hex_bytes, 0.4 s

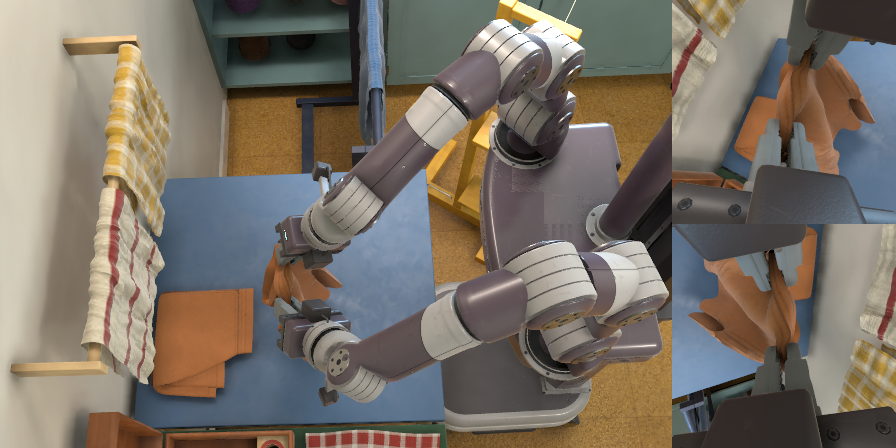R -125 1076 423, -48 88 4, -86 -46 -23, 8. L -129 1106 345, -50 63 59, 86 46 23, 11. Base. Camera 2246, -4 91 40, 100 5 0

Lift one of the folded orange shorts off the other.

800800800800800800EEF800800800800800800E8C800800800
